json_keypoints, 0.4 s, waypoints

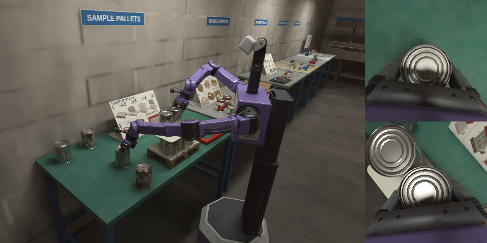R 496 0 256, 39 25 -89, 55 -84 0, 89. L 745 249 79, 47 -1 -88, -3 -100 0, 94. Base. Camera 217 1337 847, 15 -89 -42, -98 -19 6
{"right": {"points": [449.8, -29.8, 362.0, 466.6, 46.0, 255.6, 525.8, -45.0, 255.5]}, "left": {"points": [688.2, 250.9, 184.9, 743.0, 192.2, 79.1, 746.2, 306.2, 78.9]}, "base": [0.0, 0.0, 0.000]}

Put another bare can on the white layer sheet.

{"right": {"points": [448.9, -29.0, 362.6, 468.5, 42.5, 256.2, 522.1, -39.9, 256.1]}, "left": {"points": [688.8, 250.6, 181.0, 744.2, 192.0, 75.5, 747.3, 305.9, 75.3]}, "base": [0.1, 0.0, 0.000]}
